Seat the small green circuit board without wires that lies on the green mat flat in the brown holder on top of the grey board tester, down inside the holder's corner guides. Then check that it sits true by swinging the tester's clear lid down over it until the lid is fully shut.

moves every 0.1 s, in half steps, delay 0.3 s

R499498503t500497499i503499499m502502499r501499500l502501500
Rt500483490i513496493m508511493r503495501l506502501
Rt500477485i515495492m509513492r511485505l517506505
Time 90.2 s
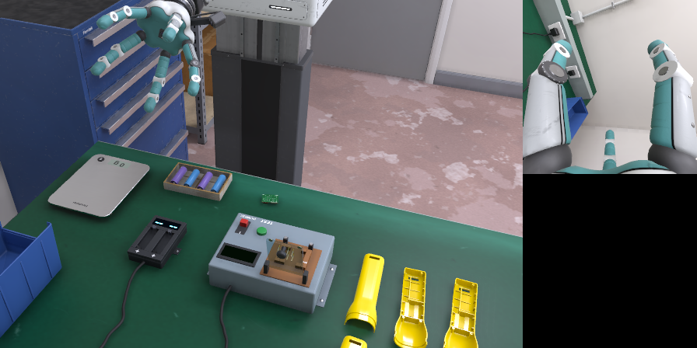C537 R453599451475524406408462514158t500410647i585472647m553573647r447573647l415472647e481495558

Rt500477484i514496492m509512492r511485505l518506505
Rt500485488i512496492m508510492r511485504l518506504
Ri510497492m506508492r511485502l518506502
Ri508497493m505507493r511485501l517505501
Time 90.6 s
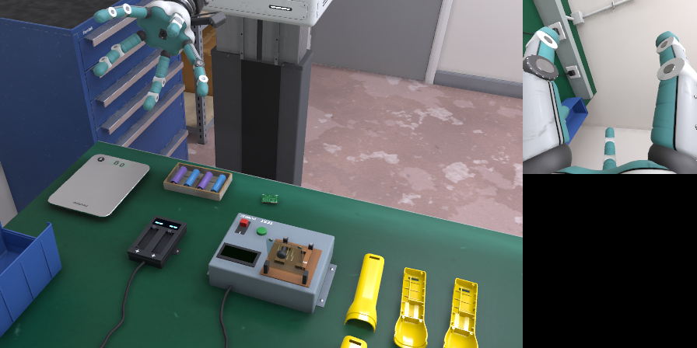C537 R453599451475524406408462514158t500392636i597468641m560583641r453565649l424475649e481495558

Ri507498494m504506494r509488500l514505500
Rr507491499l511503499
Rr505493499l508503499
Rr504494498l506502498
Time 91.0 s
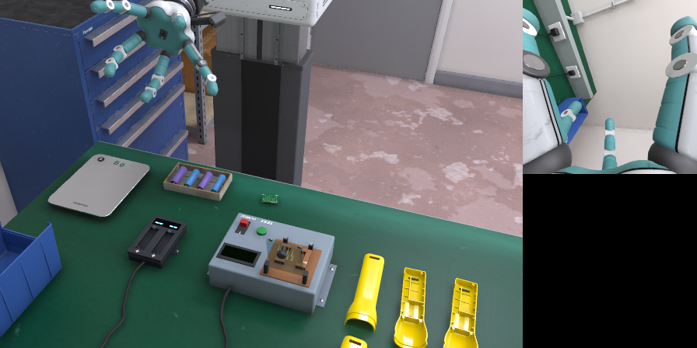C537 R453599451475524406408462514158t500381627i608465632m567592633r466547652l445482652e481495558

Rr503495498l506502498
Rr503496498l505501498
Rr503496497l505501497
Rr503496497l505501497
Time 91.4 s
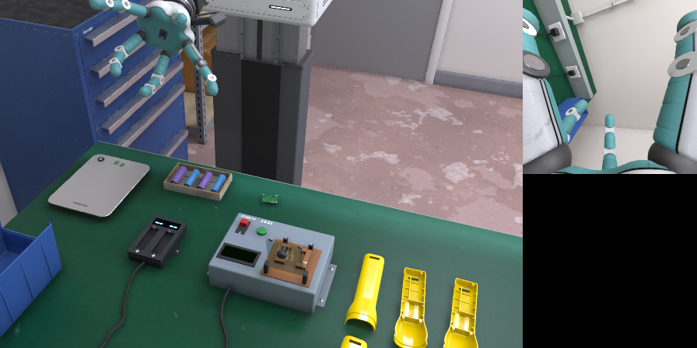C537 R453599451475524406408462514158t500381627i612464630m569595630r472538651l455486651e481495558

R498498505l504502497
R496496506l502501499
hold
R498496505
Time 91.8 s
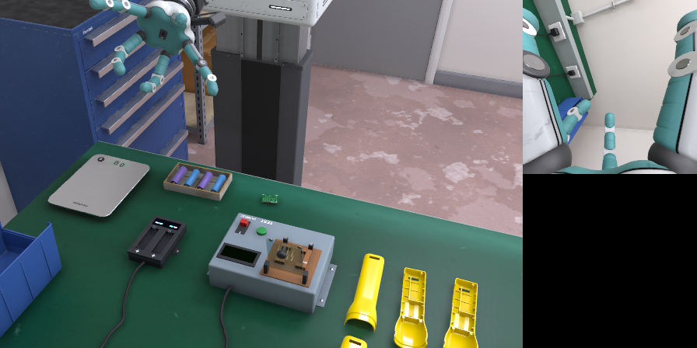C537 R453599451475524406408462514158t500381627i612464630m569595630r476533647l462487647e481495558

hold
hold
R507506510504498500500
R518518518509496500500
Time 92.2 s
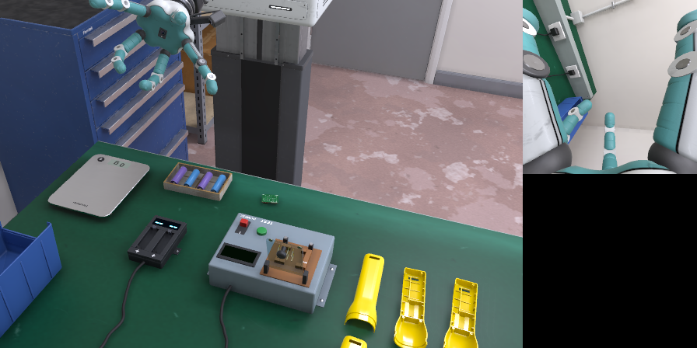C537 R453598452475524406408462514158t500381627i612464630m569595630r477532647l463488647e481494558

R536536533517492503500
R553554545526488503500
R567568554533484504500
R574578560538480506500
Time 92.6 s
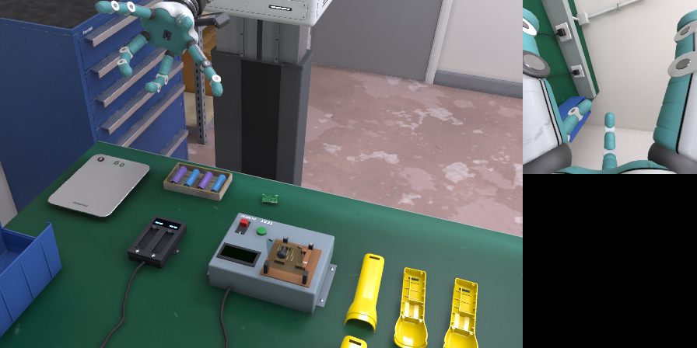C537 R456602454477529407408462511158t500381627i612464630m569595630r477532647l463488647e481494559

R576584563540478505500
R576584563540476505500
R575586561541474507500
R572588560540472509500
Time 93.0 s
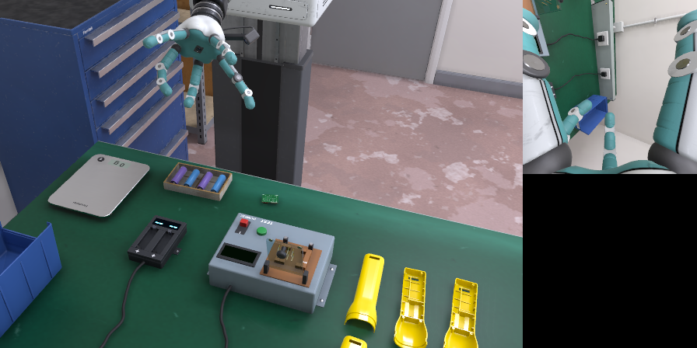C537 R474621468489554417410458485158t500381627i612464630m569595630r477532647l463488647e486493560

R571590559539472507500
R570592557541470507500
R569594555540468509500
R568594551538468510500
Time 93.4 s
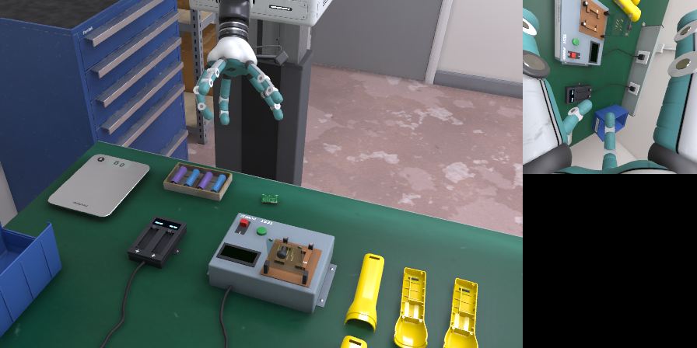C537 R489639479498574433418461459158t500381627i612464630m569595630r477532647l463488647e489495555

R565598551538468510500
R561602548538468510500
R557608543537468511500
R551610540534470510500
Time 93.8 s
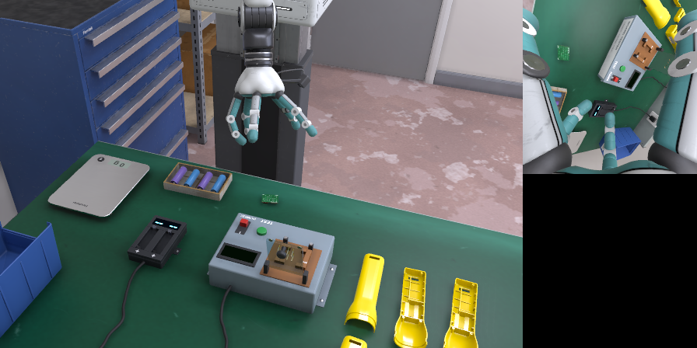C537 R505661491505591458433472431158t500381627i612464630m569595630r477532647l463488647e497503543

R541600533529474510500
R529588523524480508500
R518572514518486505500
R509556509513490505500
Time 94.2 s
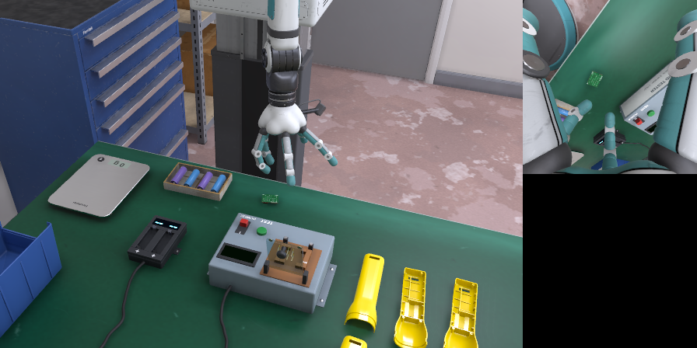C537 R517685501504599485454489412158t500381627i612464630m569595630r477532647l463488647e508520527

R504536505508494503500
R501522502505498502500
R499510503
hold
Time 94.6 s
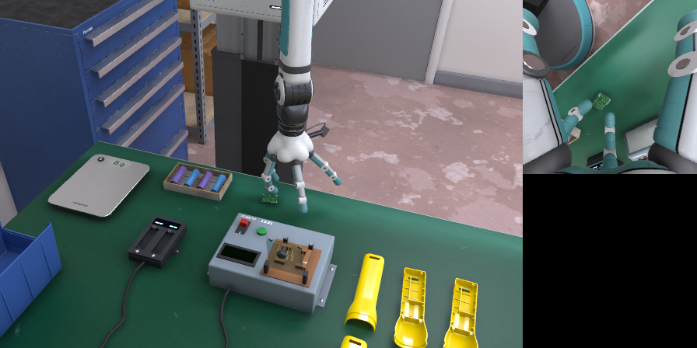C537 R520700504500600499463499407158t500381627i612464630m569595630r477532647l463488647e515536519

hold
hold
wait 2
R500498500
hold
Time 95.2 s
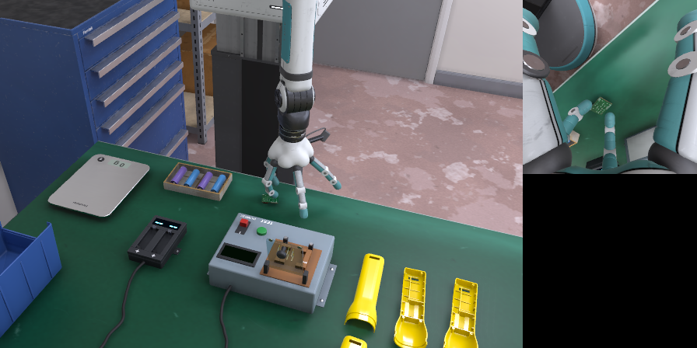C537 R520703504500600500463500407158t500381627i612464630m569595630r477532647l463488647e516539517

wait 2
R494500501i501499499m501501499
R489504496499498498500
R486512494
R485520496i501500499m500501499
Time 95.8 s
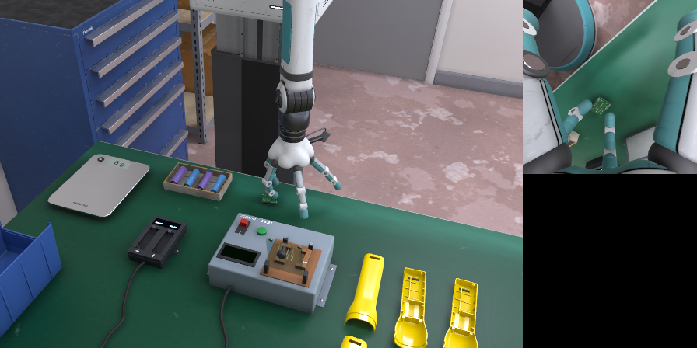C537 R521703503500600500463500407158t500381627i612464630m569595630r477532647l463488647e516539517

R490522498i501500499m500501499
R496518500498500501500
R499512503i501500499
R499506503
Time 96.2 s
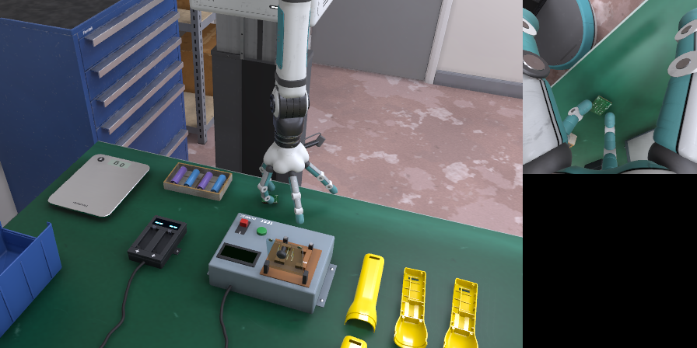C537 R518706502500600500464500407158t500381627i613463629m570596629r477532647l463488647e514542515

hold
hold
Rr500499500
hold
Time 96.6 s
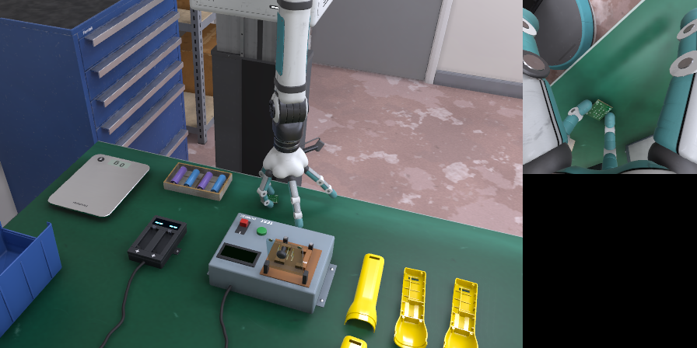C537 R518709502500600500464500407158t500381627i614463628m570597628r477532647l463488647e514545514

Rr501499501l501501501
hold
hold
Rr501499500
Rr502499500
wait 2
Rr500499500
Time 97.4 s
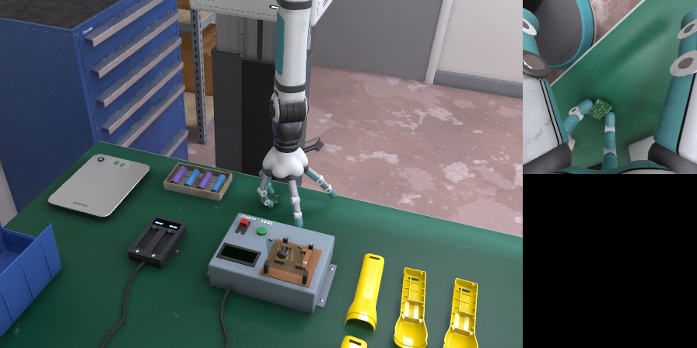C537 R518708502500600500464500407158t500381627i614463628m570597628r477531648l464488648e514545514

hold
hold
R500498500
R500494500
R499486503
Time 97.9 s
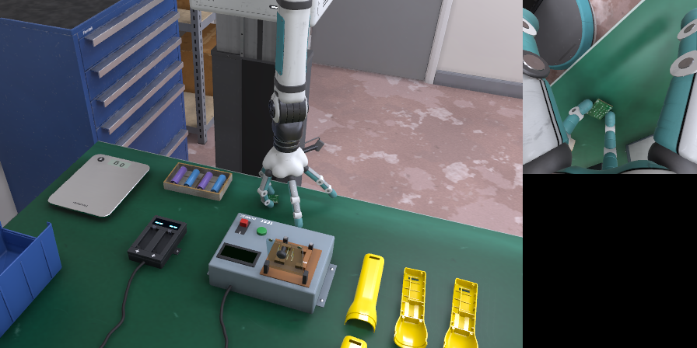C537 R518708502500600500464500407158t500381627i614463628m570597628r478531648l464488648e514545514

R500480504
R499476503r501499500
R498474501500494500500
R499458498500468500500
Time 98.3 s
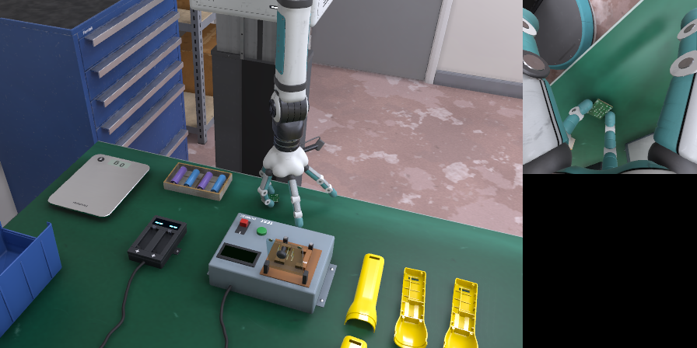C537 R518707502500600500464500407158t500381627i614463628m570597628r478531648l464488648e514544515

R499442494500440500500
R501434488497424499500r501499500
R500434482495420498500
R502436472491420500500
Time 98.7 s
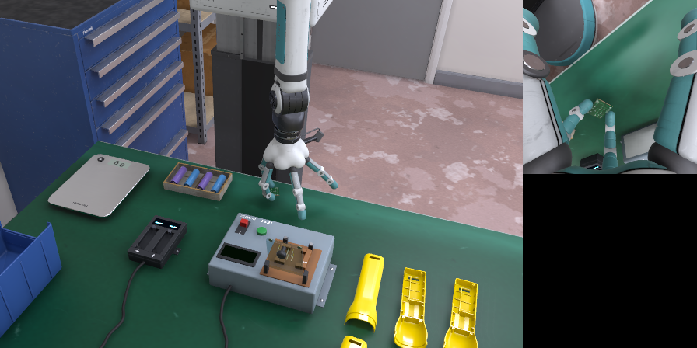C537 R518699501500600499480499402158t500381627i614463628m570597628r479530648l464488648e513534519

R501440466489420501500r501499500
R501446457486420503500
R500454451485420505500
R502464445486420507500r501499500
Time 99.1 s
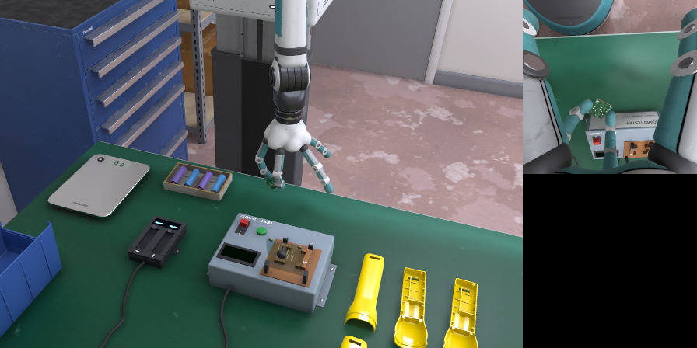C537 R518687497501600496533495406158t500381627i614463628m570597628r480530648l464488648e510525524

R502472441486420507500
R500478436485422510500
R497486435484422512500r501499500
R497496435485420514500
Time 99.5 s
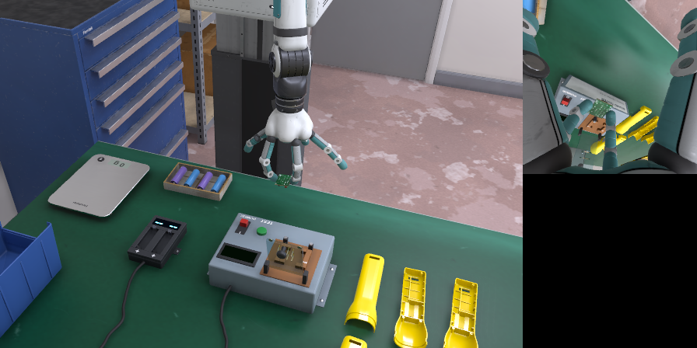C537 R519677486503599487581490443158t500381627i614463628m570597628r481530648l464488648e508519528

R495502436486422516500
R492508435485422519500r501499500
R491514436487422520500
R490518438493422521500
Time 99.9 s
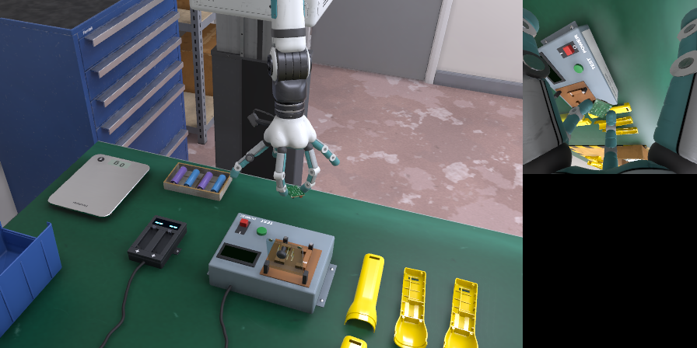C537 R519674471505598479600495500158t500381627i614463628m570597628r482529648l464488648e506520526

R491522440499426521500r501499500
R489524445512444516500
R488524453521466512500
R490520462520484508500r501499500
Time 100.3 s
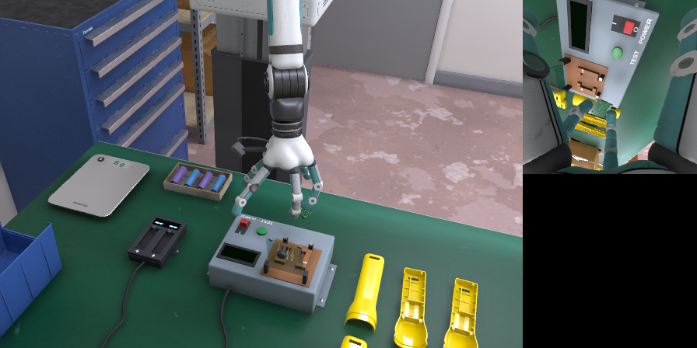C537 R517677456505597474582511557158t500381627i614463628m570597628r482529648l464488648e504527521

R491514473513496505500
R494508483
R496506491502500499500r501499500
R497502499500500500500
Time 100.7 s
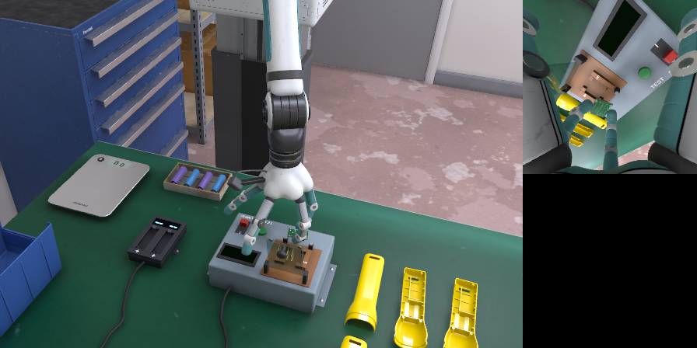C537 R515683445502599488560508579158t500381627i614463628m570597628r483529648l464488648e503539514

hold
hold
Rr498498500l503501499
hold
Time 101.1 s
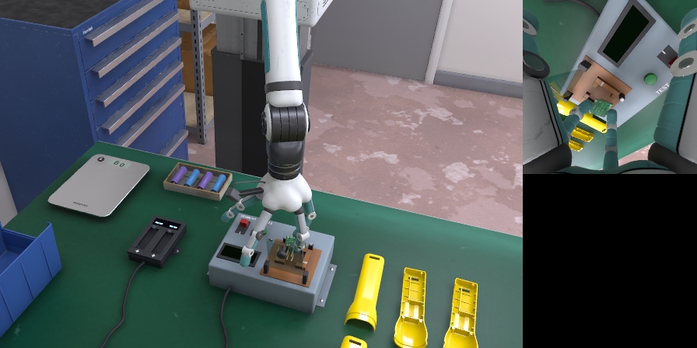C537 R514685443502600491560506580158t500381627i614463628m570597628r484528648l464488648e503544512

Rr497499500l503501499
Rr497500500
Rr497500500l502502500
hold
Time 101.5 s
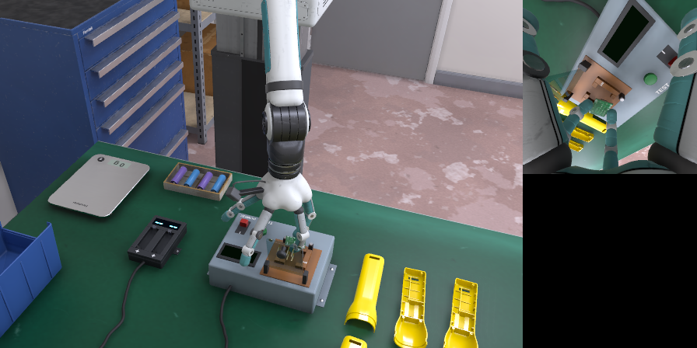C537 R514685443501600491560506580158t500381627i614463628m570597628r484528648l465488647e503543512

Rr498498499l501503500
Rr499496499l501503500
hold
hold
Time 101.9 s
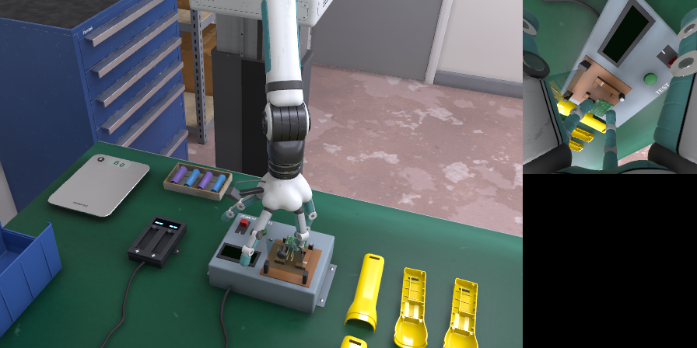C537 R514685443501600491560506580158t500381627i614463628m570597628r481529649l466488647e503543512

R498488505476502496500
R500478509454504492500
R503458525462508490500
R510444538485512492500
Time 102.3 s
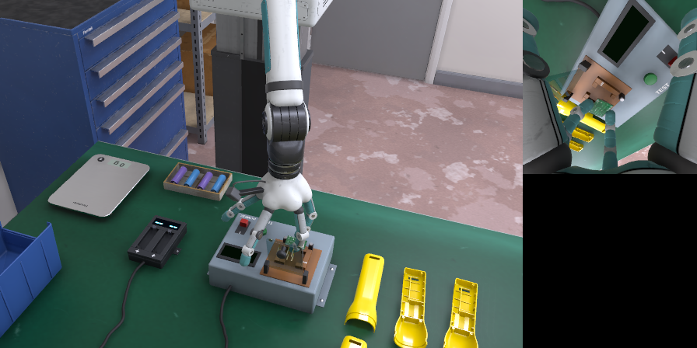C537 R514685443501600491560506580158t500381627i614463628m570597628r480529648l466489648e503543512

R515458544501514493500
R517488548508516494500
R507518523506516495500
R495538485503514496500
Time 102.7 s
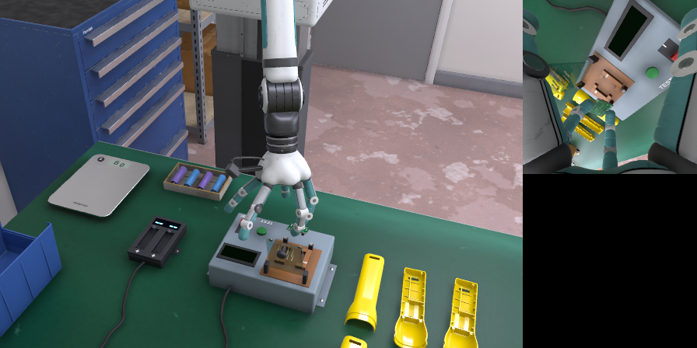C537 R515677446506594467566521572158t500381627i614463628m570597628r481528648l466489648e503530519

R487542464516512501500
R488532461536508505500
R491518473534504506500
R494508487520500504500
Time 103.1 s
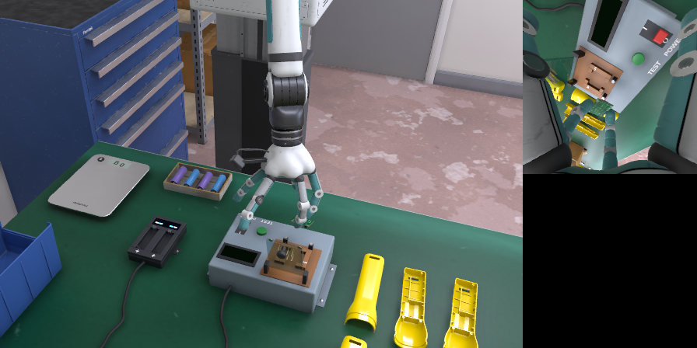C537 R517680450506595470574516565158t500381627i614463628m570597628r481528648l466489648e504531518

R496502495
hold
hold
R496502495501492497500
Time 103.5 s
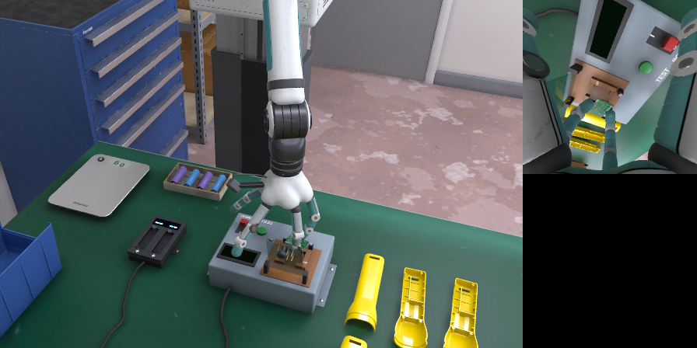C537 R515685444502600492576504564158t500381627i614463628m570597628r481528648l466489648e503543513

R493508490503484492500
R489514487504480489500
R488518488504480489500
R493516495504486494500
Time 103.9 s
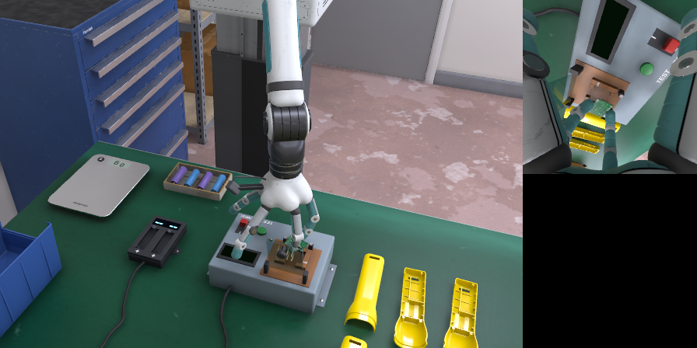C537 R515686443503600492575503566158t500381627i614463628m570597628r481528648l466489648e503544512

R497514499501494497500
R499510503499498498500
R499508503
R499504503
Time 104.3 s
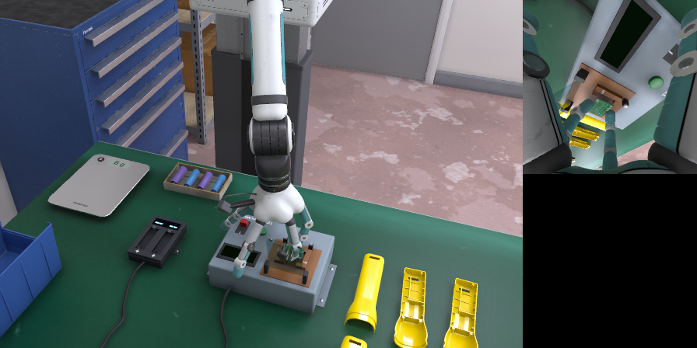C537 R513690441510599496565496576158t500381627i614463628m570597628r481528648l466489648e499550510

R499504503
hold
hold
hold
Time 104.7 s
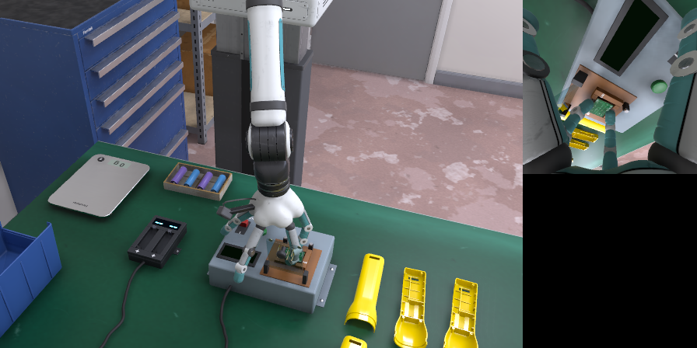C537 R513692441511599496564496576158t500381627i614463628m570597628r481528648l466489648e499552509

Rr499501500l498499500
hold
hold
Rr499501500l498500500
